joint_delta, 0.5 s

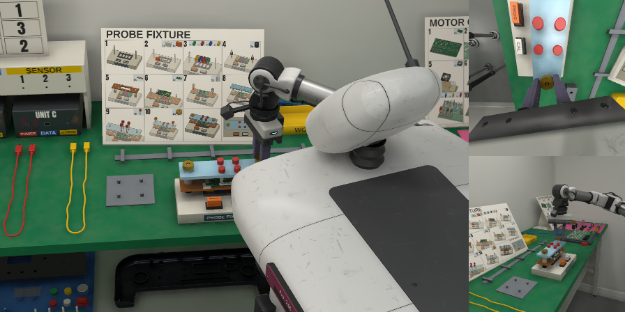R joints 65 102 -75 110 -73 99 -42, 681 -63 118, 0 1 -100, 100 0 0, 26. Torso joints 508. Camera -642 568 1205, 74 -32 -60, -37 -93 3

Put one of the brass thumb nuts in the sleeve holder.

R499504505497505504499497
